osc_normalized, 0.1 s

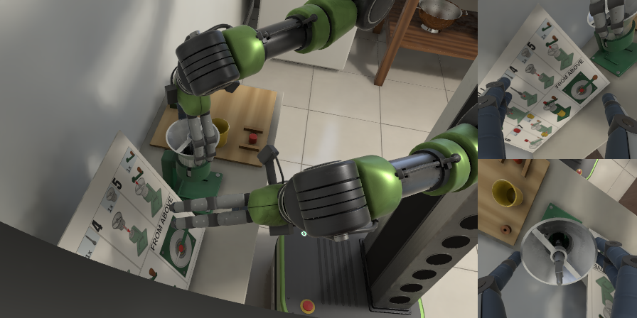R 520 100 185, 0 -1 -100, -46 89 0, 100, tips 0 -59 145, 12 58 147, -12 59 146. L 463 298 228, 79 -19 -58, -58 -53 -62, 126, tips 0 75 145, 12 -74 147, -12 -74 147. Base. Camera 444 651 782, -2 -64 -77, -100 -6 7

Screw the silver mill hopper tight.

[0.000, 0.000, 0.000, 0.000, 0.000, 0.000, -0.70, 0.000, -0.019, 0.000, 0.000, 0.017, 0.000, 0.000, 0.020, 0.000, 0.000, 0.000, 0.000, 0.000, 0.000, 0.000, -1.00, 0.000, 0.000, 0.000, 0.000, 0.000, 0.000, 0.000, 0.000, 0.000, 0.000, 0.000, 0.000]
